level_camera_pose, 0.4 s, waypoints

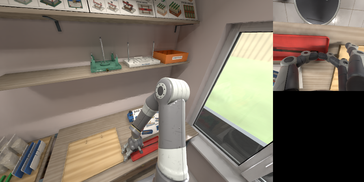R -15 825 381, -5 100 -5, -91 -7 -40, 0, tips 0 -12 157, 30 95 177, 0 8 160, -30 95 176. Base. Camera 885, 0 53 85, 100 0 0
R496706345495600495409493460000t500500500i500500500m500500500r500500500 B500500500

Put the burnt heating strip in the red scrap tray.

R497714346486599490410484460000t500503498m500494497
